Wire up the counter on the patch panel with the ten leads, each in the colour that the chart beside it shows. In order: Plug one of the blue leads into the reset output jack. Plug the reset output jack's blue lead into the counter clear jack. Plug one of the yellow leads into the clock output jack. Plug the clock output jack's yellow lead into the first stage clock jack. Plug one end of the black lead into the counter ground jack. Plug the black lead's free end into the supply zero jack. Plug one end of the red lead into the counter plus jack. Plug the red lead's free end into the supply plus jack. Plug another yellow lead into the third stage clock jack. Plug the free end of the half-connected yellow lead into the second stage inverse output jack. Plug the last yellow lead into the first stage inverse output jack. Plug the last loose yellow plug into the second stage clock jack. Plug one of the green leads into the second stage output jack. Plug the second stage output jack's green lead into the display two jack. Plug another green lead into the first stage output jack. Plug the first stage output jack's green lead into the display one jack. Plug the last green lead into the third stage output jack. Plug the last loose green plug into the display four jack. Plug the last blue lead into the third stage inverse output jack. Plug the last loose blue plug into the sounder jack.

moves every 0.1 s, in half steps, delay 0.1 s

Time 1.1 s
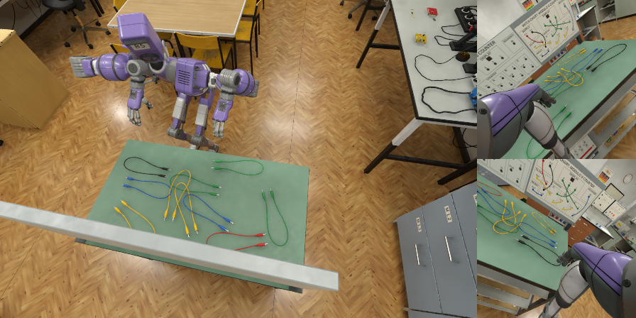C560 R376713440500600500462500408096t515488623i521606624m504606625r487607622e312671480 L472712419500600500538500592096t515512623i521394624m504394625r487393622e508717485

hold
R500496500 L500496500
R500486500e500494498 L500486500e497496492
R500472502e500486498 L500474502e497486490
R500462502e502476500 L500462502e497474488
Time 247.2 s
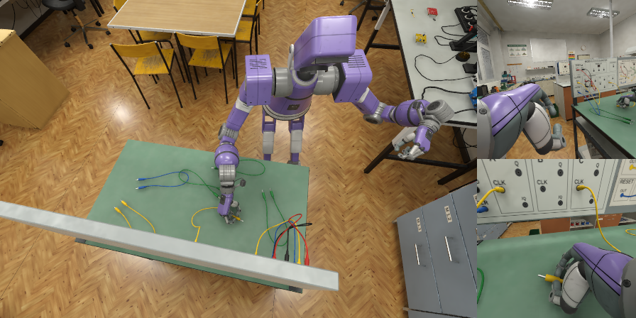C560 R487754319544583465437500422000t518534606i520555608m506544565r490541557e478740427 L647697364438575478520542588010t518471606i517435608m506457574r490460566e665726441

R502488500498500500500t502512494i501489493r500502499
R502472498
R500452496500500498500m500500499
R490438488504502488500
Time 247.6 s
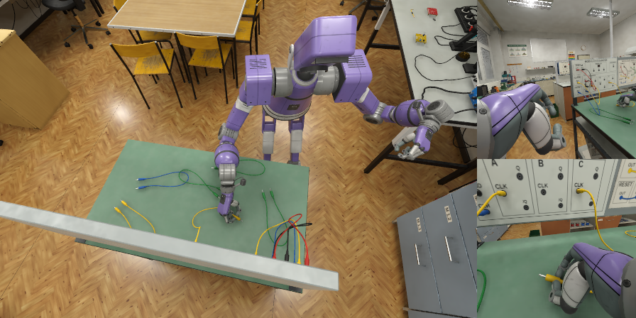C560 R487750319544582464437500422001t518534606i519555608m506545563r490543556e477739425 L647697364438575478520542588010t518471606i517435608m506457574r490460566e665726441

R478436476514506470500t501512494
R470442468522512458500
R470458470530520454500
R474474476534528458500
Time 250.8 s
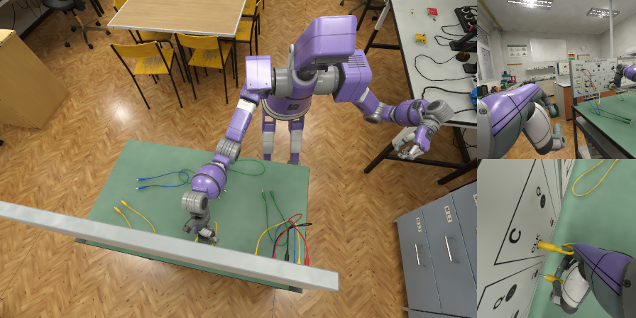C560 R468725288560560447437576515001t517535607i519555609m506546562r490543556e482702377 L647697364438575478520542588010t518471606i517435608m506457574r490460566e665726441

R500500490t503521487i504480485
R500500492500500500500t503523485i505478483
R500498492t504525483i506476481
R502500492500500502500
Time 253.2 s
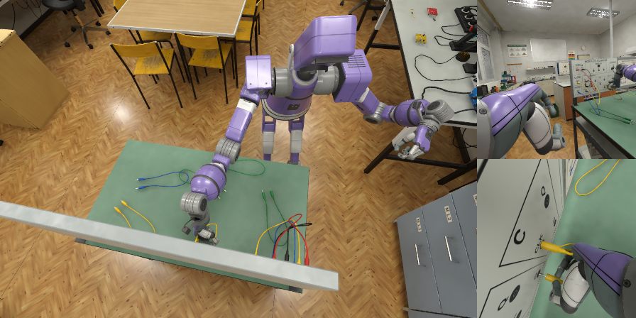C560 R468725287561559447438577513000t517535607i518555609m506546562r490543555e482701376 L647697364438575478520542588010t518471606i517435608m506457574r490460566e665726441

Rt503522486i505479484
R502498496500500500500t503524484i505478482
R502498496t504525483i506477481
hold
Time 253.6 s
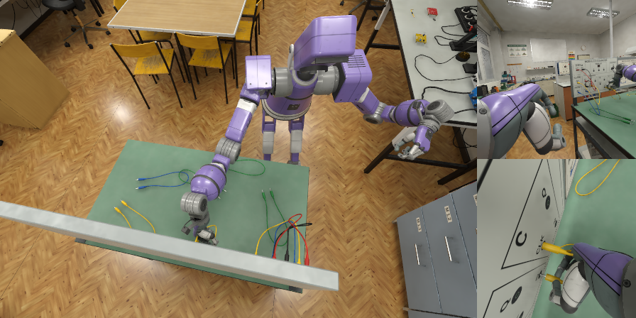C560 R468724286561558446438577513000t517535607i519555609m506546562r490543556e482701376 L647697364438575478520542588010t518471606i517435608m506457574r490460566e665726441

hold
R500498492498502502500
R498498486494506502500
R498498484492508502500
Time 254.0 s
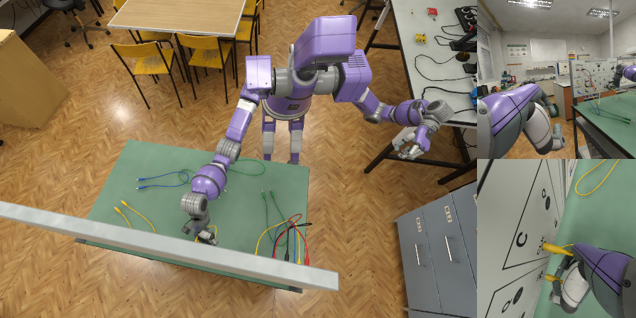C560 R468724285559557443438577513000t517535607i518555609m506546562r490543556e482702376 L647697364438575478520542588010t518471606i517435608m506457574r490460566e665726441

R498498482494508504500
R500498486496504502500
hold
hold
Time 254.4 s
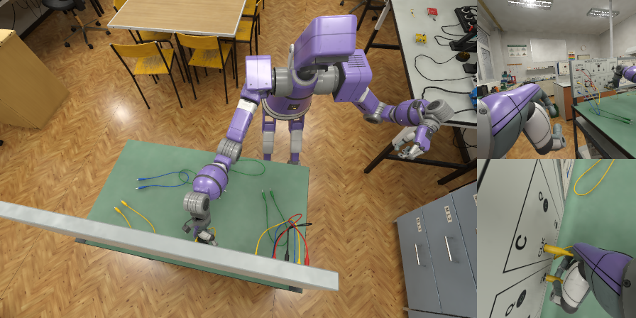C560 R467724284556555438438577513000t516535607i518555609m506546562r490543556e483703377 L647697364438575478520542588010t518471606i517435608m506457574r490460566e665726441

hold
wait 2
R500498498t502515491i503485490
R500500504500500502500t500501499i500498499
R504500512t500499500i500501500
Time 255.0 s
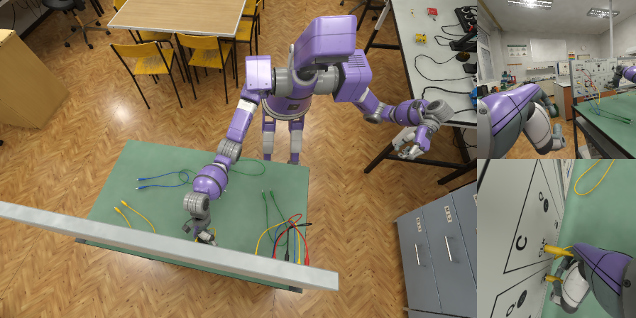C560 R467724284556555438438577512000t517535607i518555609m506546562r490543556e483703377 L647697364438575478520542588010t518471606i517435608m506457574r490460566e665726441

R506500518t500498500i500502500
R508502518t500498500i500503500
R506504512t500497500i500503500
R504504506t500496500i499507499m500499505r500498504e494506506
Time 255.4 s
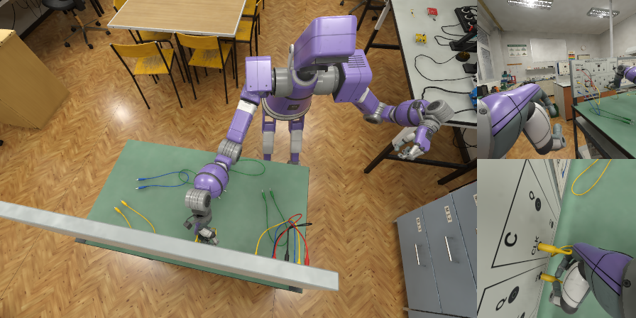C560 R468724286555555438437577513003t517533607i519557609m506546562r490543556e483707379 L647697364438575478520542588010t518471606i517435608m506457574r490460566e665726441

Rt500498500i499505499m500499506r500499505
Rt500500499m500498508r500500506
Rt501504499i501495499m500499508r500499507
Rt501505499
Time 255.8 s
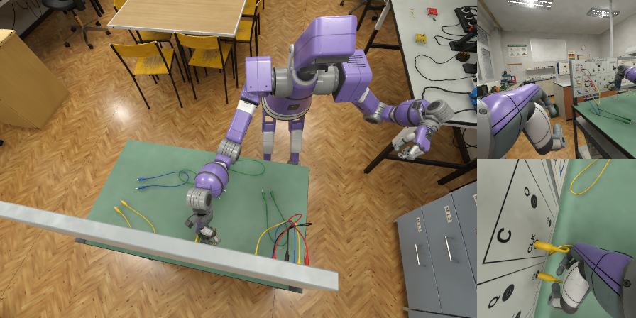C560 R469725287555555438437577513008t517530607i518563608m506544568r490542560e482708380 L647697364438575478520542588010t518471606i517435608m506457574r490460566e665726441

Ri501494500
Rt500503500i500495500
Rt499500500i500495500
Rt500496500i501495499
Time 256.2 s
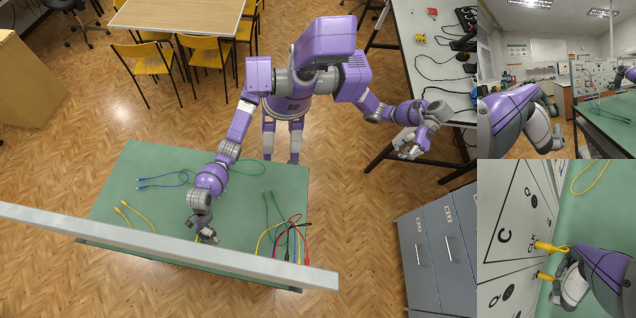C560 R469725287555555438437577513000t518535606i519556608m506544574r490540566e482708380 L647697364438575478520542588010t518471606i517435608m506457574r490460566e665726441

Rt500496500i501495499
Rt501500500i500499500
Rt501508497i501495497m500500499r500500499
Rt501515493i502490492m500500497r500500497
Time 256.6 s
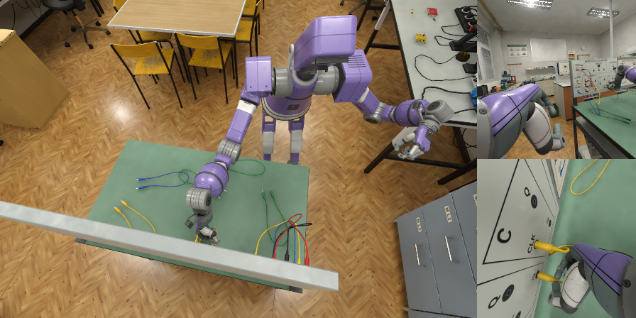C560 R468725287555556438437577513000t518532606i519552608m507544574r490540566e482708380 L647697364438575478520542588010t518471606i517435608m506457574r490460566e665726441

R500500498t502518490i503485489
R498500494t502517491m500500497r500500497
R498498488m500500497r500500497
R496498482m500500497
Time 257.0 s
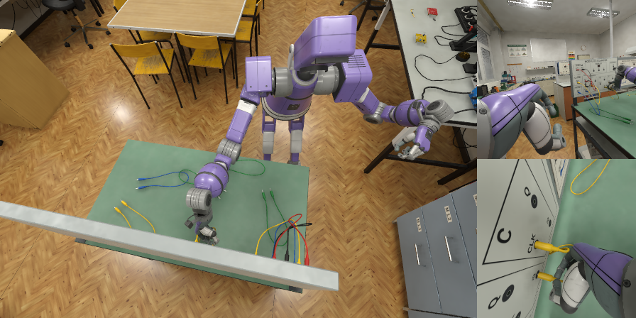C560 R468725287556556438437577513000t518536605i519552607m507544571r490541563e482708380 L647697364438575478520542588010t518471606i517435608m506457574r490460566e665726441

R496500478m500500497r500500497
R496500476m500500497r500501497
R494498474
Rm500500497r500501498
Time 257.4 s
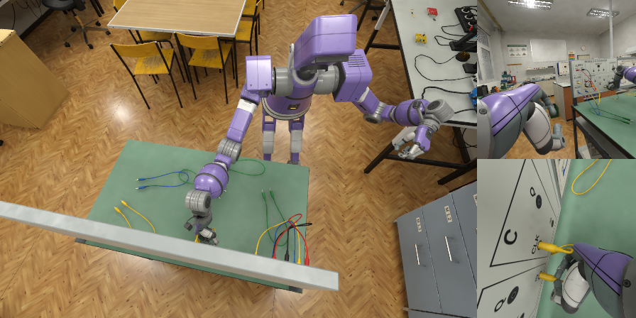C560 R468725286556556439437577513000t516537605i519552607m507544567r490541559e482705378 L647697365438575478520542588010t518471606i517435608m506457574r490460566e665726441

hold
Rt504516491m500501497r500501498
hold
R494498476r500501499 L496502492
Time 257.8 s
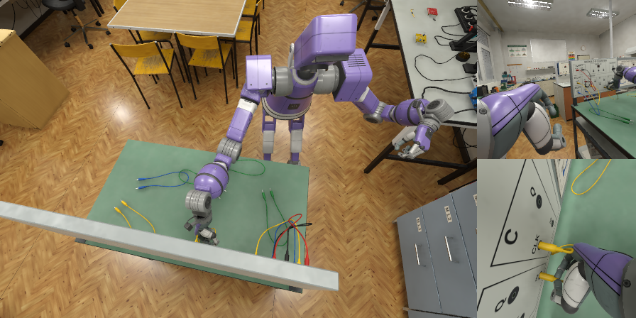C560 R468725286555556438437577514000t516537605i519552607m507544564r490542556e482705378 L648697365438575478520542588010t518471606i517435608m506457574r490460566e665726441

R498500488t503511494i502491493m500500502r500500502 L488502488502500502500
R500500500500498500500t502501500i500503498m500500504r500498506 L474502482504498502500
R502500502t502494501i499511500m500497509r500498507 L452504470508498504500
Rt502492503i498512501m500498508 L434506463512496506500
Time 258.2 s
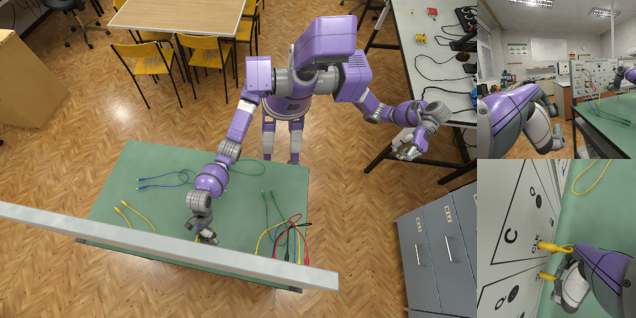C560 R468725286555556438437577513000t516537605i519554606m507544566r490541560e482706378 L644697362437575479519541589010t518471606i517435608m506457574r490460566e665727441

R500502500t501491503i498511502m499500507r500499505 L414508457520494508500
Rt500496501i499504501 L396508453526494510500
R496496510t500499499 L384508457530492508500e512478444
R492490524t500501499i500499500 L376510463534492508500e505476428
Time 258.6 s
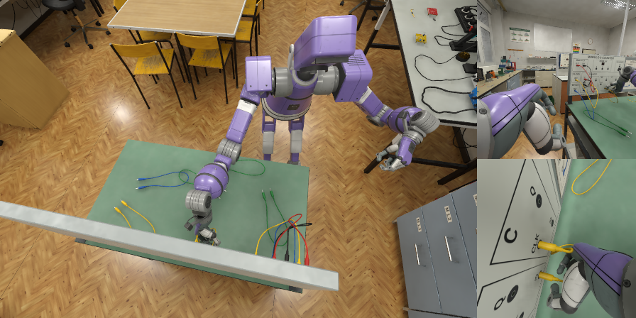C560 R468725286556556439437577513011t518528608i517566608m506544574r490540566e482706378 L624699353433573489514527595010t518471606i517435608m506457574r490460566e667724435

R488484538 L372510471532492504500e497476416
R486480548 L368510477530492500500e481478404
R484478552 L366510483524492494500e459488394
R484478554 L368510485516492490500e437496391
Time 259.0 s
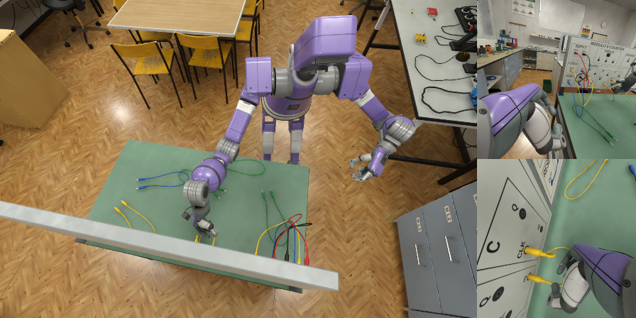C560 R465721296555556438437577513010t518529607i517565608m506544574r490540566e479712384 L593702347433574503507502600010t518471606i517435608m506457574r490460566e664718412

R484478554500498500500 L368510485506492488500e417502395
R484472554496492504500 L368508481496492486500
R488466552484474514500 L370508477490492488500
R490464552472458524500 L372508469486492490500
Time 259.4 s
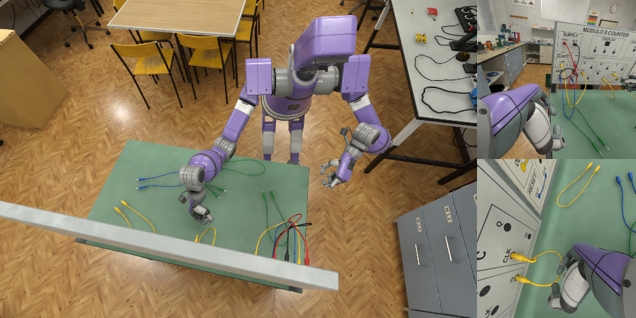C560 R463716306557556439434575508010t518529607i517565608m506544574r490540566e476715388 L569704343439579501503501600010t518471606i517435608m506457574r490460566e651719395

R496466550466450528500e451526572 L382508463482494492500
R504470548464448530500e451524576 L394506459482494494500
R510476548464448530500 L420506465488496496500
R514478546464448528500 L448504472492498498500
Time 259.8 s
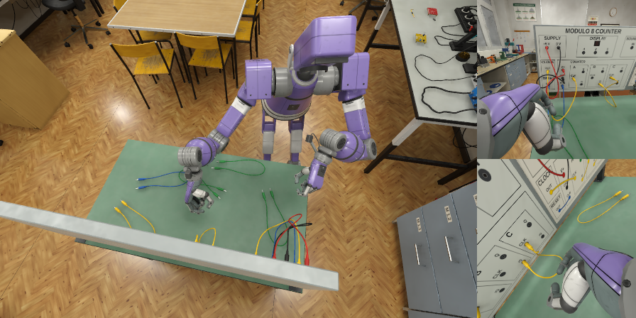C560 R463709317565555448425556465010t518529607i517565608m506544574r490540566e467721402 L545705334444582490499512599010t518471606i517435608m506457574r490460566e629718383

R518478550464446530500 L474502482
R520480554464446530500
R520482556464448530500
R522484558464448530500
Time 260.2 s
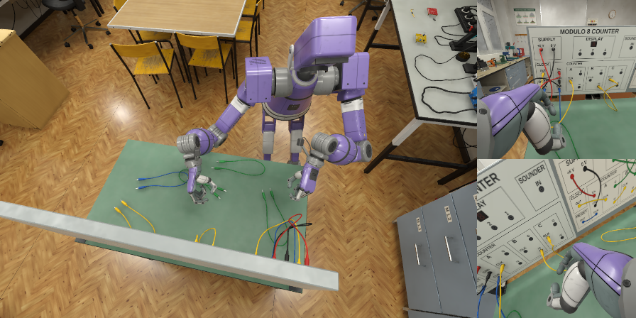C560 R466705329571558459437525426010t518529607i517565608m506544574r490540566e464726414 L540706331444582487498514599010t518471606i517435608m506457574r490460566e623718380

R525484562464448530500
R525484564466448528500
R525486568466448530500e508514528
R525486570464448530500e510512522
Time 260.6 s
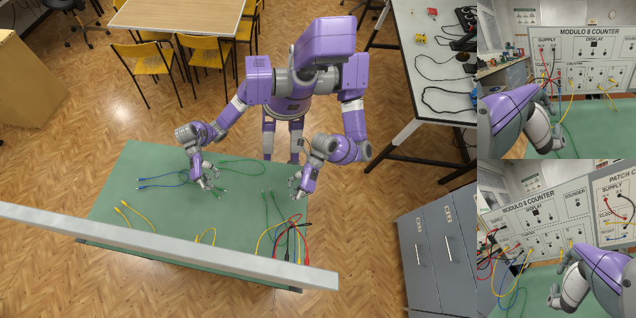C560 R471701343571564470468491406010t518529607i517565608m506544574r490540566e464730424 L540706331444582487498514599010t518471606i517435608m506457574r490460566e623718380

R525486572464448530500e506508518
R523486572466448530500e498502518 L500502500
R516486560472456524500e484492526
R510486542480466518500e478486524
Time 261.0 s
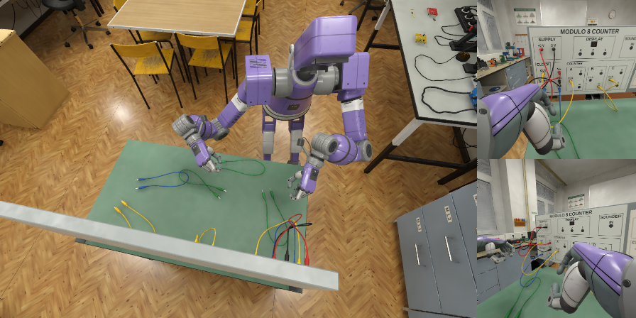C560 R476698359565573477508463407010t518529607i517565608m506544574r490540566e466732428 L540706331444582487498514599010t518471606i517435608m506457574r490460566e623718381

R506494522490480510500e486490512
hold
R500500500
hold
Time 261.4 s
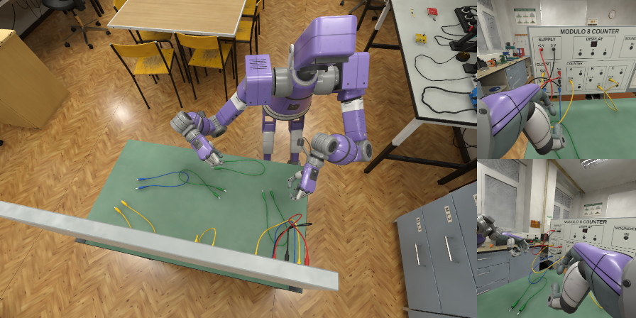C560 R477697363563575479522458412010t518529607i517565608m506544574r490540566e463730432 L540706331444582487498514599010t518471606i517435608m506457574r490460566e623718381

R500500500500500500500
hold
B500498498
B499493493
B498486485
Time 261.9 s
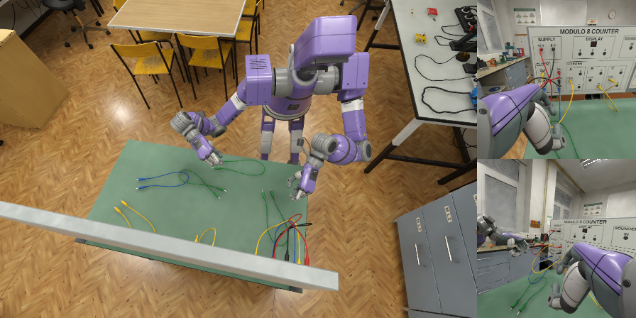C560 R476697363563575479521458412010t518529607i517565608m506544574r490540566e462730432 L540706331444582488499514599010t518471606i517435608m506457574r490460566e623718381

B497479478
B496474472
B495469468
B494467466
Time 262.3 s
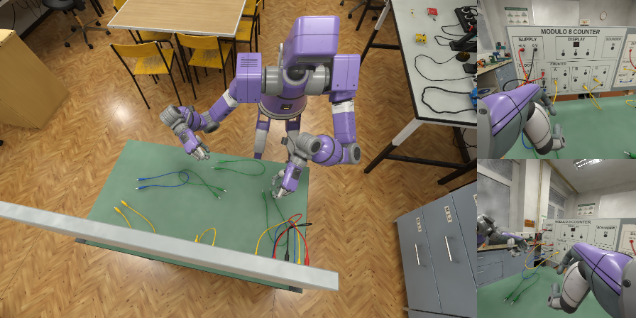C560 R460697371561575475515458411010t518529607i517565608m506544574r490540566e453730439 L521706334443582492506514599010t518471606i517435608m506457574r490460566e610718378

B494467465
B495468466
B495471469
B496476474
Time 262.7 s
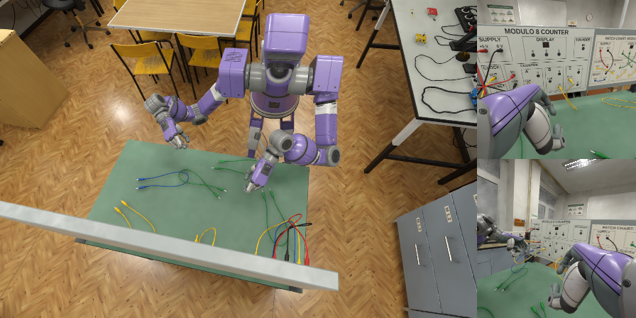C560 R438697384558575469506458410010t518529607i517565608m506544574r490540566e438730453 L495706342443582497516514598010t518471606i517435608m506457574r490460566e588718376

B497482481
B499489489
B500496495
B500495494
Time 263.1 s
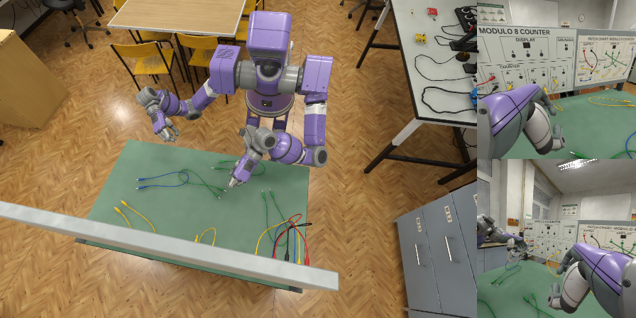C560 R427697392557575466501458409010t518529607i517565608m506544574r490540566e429730461 L482706346443582500520514597010t518471606i517435608m506457574r490460566e575718376

B501489488
B502481481
B502474474
B502469469
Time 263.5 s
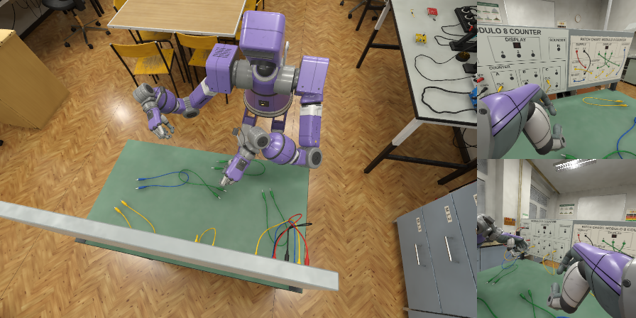C560 R419697396555575464498458409010t518529607i517565608m506544574r490540566e425730465 L472706349443582502524514596010t518471606i517435608m506457574r490460566e568718375

B503467466
B503466466
B502467466
B502470470
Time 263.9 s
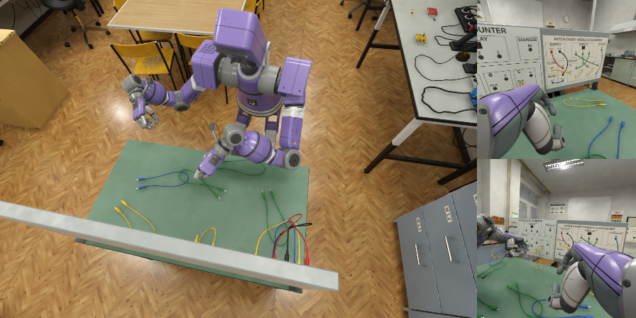C560 R396697412551575458488458410010t518529607i517565608m506544574r490540566e409730481 L444706359444582509535514593010t518471606i517435608m506457574r490460566e539718374

B502475474
B502481481
B501489488
B501495495
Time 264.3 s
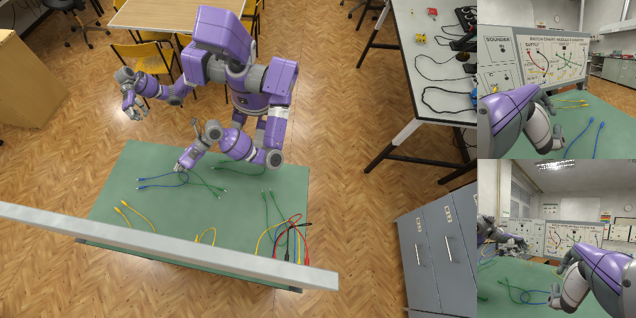C560 R385697421548575455482458411010t518529607i517565608m506544574r490540566e402730489 L429706366444582512540514590010t518471606i517435608m506457574r490460566e527718375

B502496495
B504490489
B506481480
B508474473
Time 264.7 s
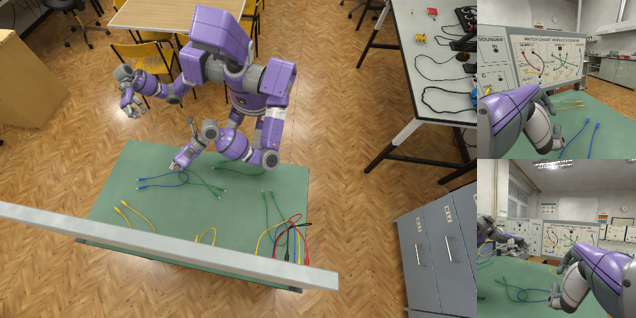C560 R382697424547575454480458411010t518529607i517565608m506544574r490540566e400730491 L424706367444582514543514589010t518471606i517435608m506457574r490460566e522718375

B510469469
B511467466
B511466466
B511467467
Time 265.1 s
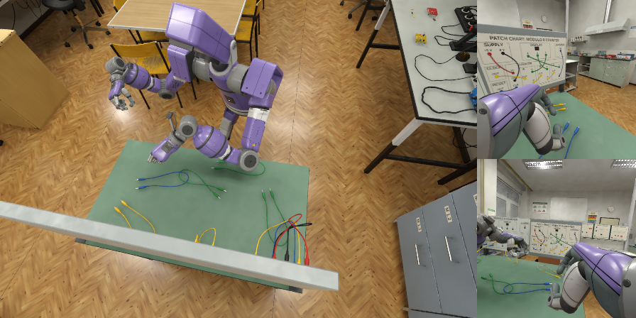C560 R363697438542575449472458414010t518529607i517565608m506544574r490540566e389730502 L400706377446582519551514585010t518471606i517435608m506457574r490460566e500718375

B510470469
B508476475
B506483481
R504498499 B503490489
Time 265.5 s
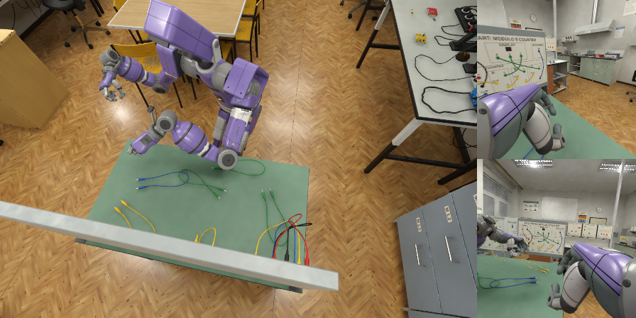C560 R348697451538575446465458417010t518529607i517565608m506544574r490540566e379730514 L380706388448582523558514580010t518471606i517435608m506457574r490460566e478718378

hold
hold
hold
hold
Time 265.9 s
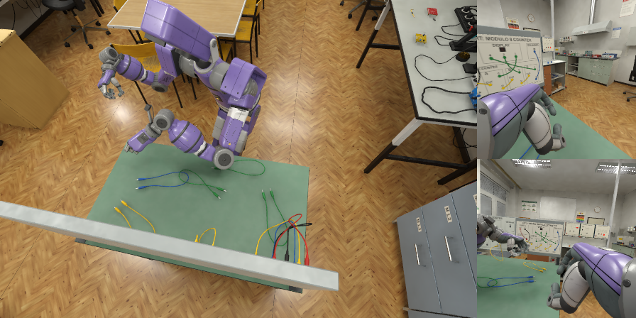C560 R347697453537575446464458417010t518529607i517565608m506544574r490540566e377730517 L378706390448582524559514580010t518471606i517435608m506457574r490460566e474718378

hold
hold
hold
L496510485
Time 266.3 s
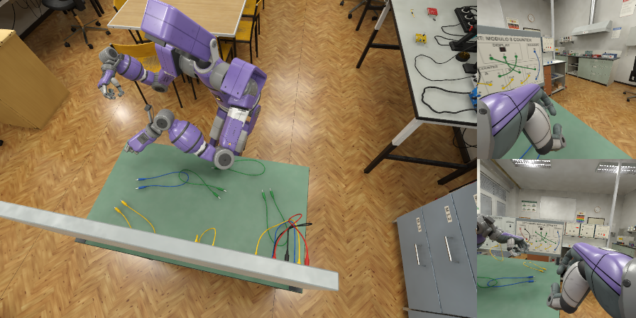C560 R346697453537575446464458417010t518529607i517565608m506544574r490540566e377730517 L378706390448582524559514580010t518471606i517435608m506457574r490460566e474718378

L490522467
L484536447
L480544435
L478550426
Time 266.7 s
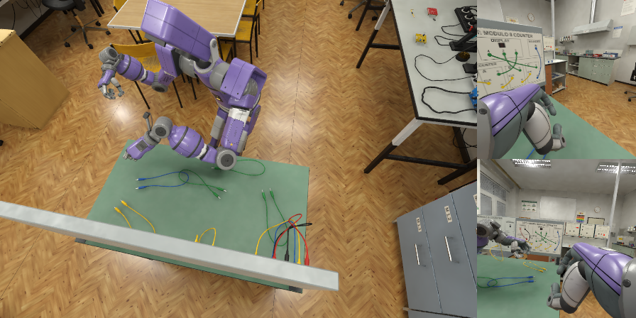C560 R346697453537575446464458417010t518529607i517565608m506544574r490540566e377730517 L375712381448582524559514580010t518471606i517435608m506457574r490460566e476718378

L478550426
L478550426
L477550424e505494494
L478550426
